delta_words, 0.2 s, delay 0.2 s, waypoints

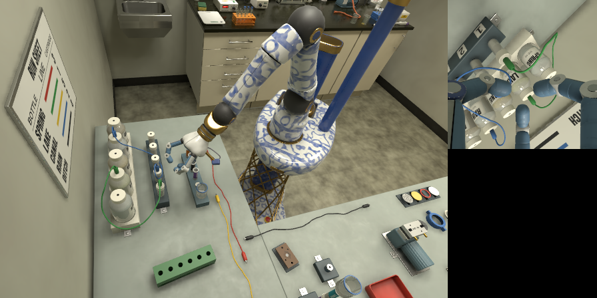R -80 695 517, -60 71 -36, -55 -70 -46, 30, tips 0 -23 133, 20 12 132, -19 12 132. Base. Camera 1706, 10 74 66, 99 -13 0

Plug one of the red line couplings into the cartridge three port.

R right 60 near 48 tipaway 20 ccw 27 tipleft 2 open 1t500499501i501500500m500500500 B500500500
